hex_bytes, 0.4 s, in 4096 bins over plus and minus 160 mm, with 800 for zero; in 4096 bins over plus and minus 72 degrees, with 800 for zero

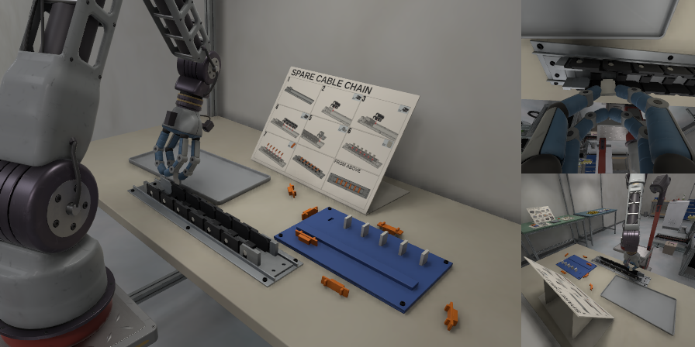R -195 413 893, -25 92 -31, 78 0 -63, 17, tips 18 -16 147, 18 17 147, -18 7 143, -18 -7 143. Base. Camera 1341, 1 42 91, 100 -3 0

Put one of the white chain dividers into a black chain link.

7EB70490D8247DC87CFC98008008008007EF7FB8007EE7FB8008127FB800800800
